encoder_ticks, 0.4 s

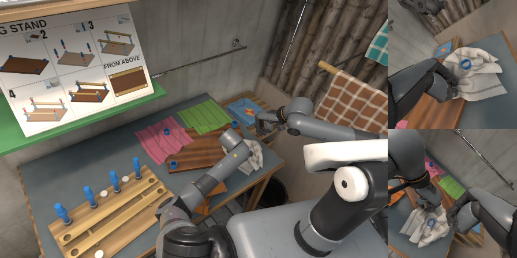R joints 45 79 -51 121 64 -51 31, 573 -204 975, 1 0 -100, 88 47 1, 0, tips 16 35 120, 23 43 122, 6 44 121, -13 50 121. L joints 40 7 -51 81 21 -63 25, 585 -119 834, 1 -1 -100, -79 61 -1, 6, tips 16 -35 123, 24 -56 124, 6 -58 124, -13 -52 121. Torso joints 656. Base. Camera -78 283 1730, 67 -20 -71, -22 -97 7
2563,2943,1465,3428,2779,1465,2402,0,16,35,120,23,43,122,6,44,121,-13,50,121,2502,2132,1471,2967,2287,1331,2333,6,16,-35,123,24,-56,124,6,-58,124,-13,-52,121,656,0,0,2048

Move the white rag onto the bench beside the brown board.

2564,2941,1464,3425,2782,1465,2399,0,19,45,116,22,35,117,6,43,120,-13,51,121,2504,2130,1470,2961,2286,1336,2332,6,17,-34,124,24,-55,124,6,-58,124,-13,-52,121,656,0,0,2048
